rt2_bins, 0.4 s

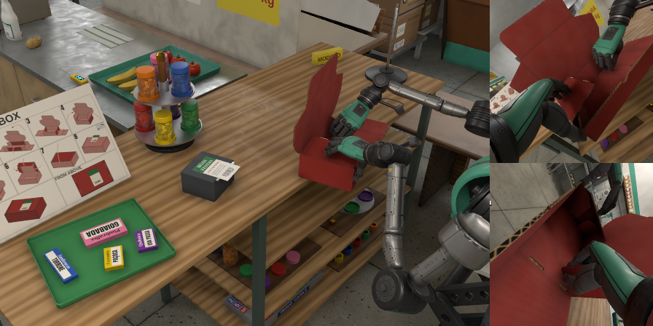R 620 -141 909, 39 23 -89, -27 95 13, 0, tips 17 32 123, 21 47 124, 5 42 122, -11 43 119, -28 49 109. L 494 36 973, 40 -10 -91, -89 20 -42, 91, tips 14 8 123, 19 -98 124, 4 -99 124, -12 -95 121, -27 -93 108. Base. Camera -115 1103 1820, 56 -60 -58, -73 -68 -1

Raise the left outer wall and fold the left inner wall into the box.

0 128 128 128 128 128 128 255 129 128 128 128 128 128 128 127 128 128 128 128 128 128 128 117 130 133 123 127 121 0 128 131 127 129 120 125 128 123 127 128 121 127 128 124 126 128 128 128
